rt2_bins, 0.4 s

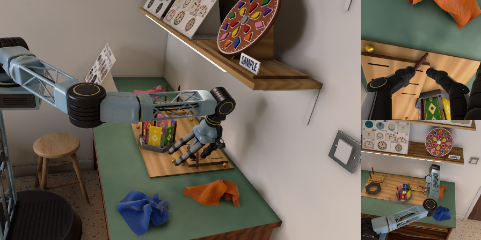R 796 -341 80, -8 21 -98, -98 -20 4, 23, tips 0 -24 176, 30 122 159, 0 22 178, -30 124 157. Base. Camera 356 -1284 748, 30 84 -45, 95 -28 12

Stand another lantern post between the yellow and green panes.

0 125 120 126 167 142 59 217 128 128 128 128 128 128 128 128 128 128 128 128 128 128 128
